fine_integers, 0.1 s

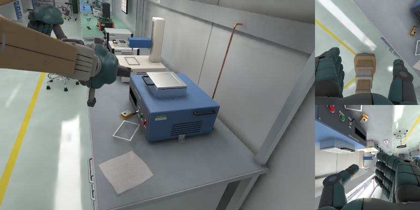R 560 -453 1123, 85 32 -41, -34 94 1, 52, tips 0 -41 180, 43 37 183, 14 37 183, -14 37 183, -43 37 183. L 644 -63 1103, 0 0 -100, 0 -100 0, 156, tips 0 97 180, 43 -93 183, 14 -93 183, -14 -93 183, -43 -93 183. Camera 39 -860 1388, 80 31 -52, 43 -90 11
55956,-45302,112286,-3441,19759,2361,5217,0,-4084,18023,4273,3714,18344,1424,3714,18344,-1424,3713,18344,-4273,3714,18344,64419,-6308,110252,-31397,-48,43,15640,0,9662,18023,4273,-9339,18342,1424,-9339,18342,-1425,-9339,18342,-4273,-9339,18342

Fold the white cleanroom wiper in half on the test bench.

56936,-48102,112223,-3820,19121,736,5255,0,-4100,18012,4273,3691,18343,1424,3691,18343,-1424,3691,18343,-4273,3691,18343,64418,-6298,110222,-31407,-40,22,15640,0,9662,18023,4273,-9339,18342,1424,-9339,18342,-1424,-9339,18342,-4273,-9339,18342
